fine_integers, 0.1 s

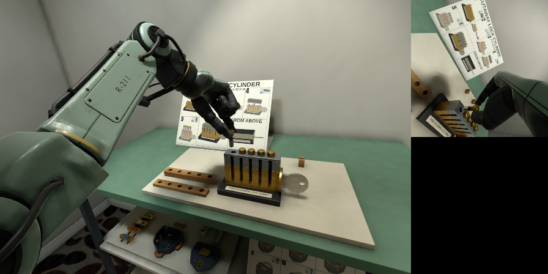R 497 122 192, 27 -45 -85, 91 41 7, 5, tips 19 36 148, 22 68 150, 8 53 77, -13 51 68. Camera 155 -201 358, 58 73 -36, 75 -65 -10
49694,12163,19178,14417,21960,-3264,529,1935,3627,14840,2164,6799,15014,824,5332,7652,-1340,5063,6751

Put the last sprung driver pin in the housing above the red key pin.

49789,11790,18387,14392,21890,-3283,0,2060,4720,14584,2388,5699,14634,822,5329,7633,-1338,5067,6743
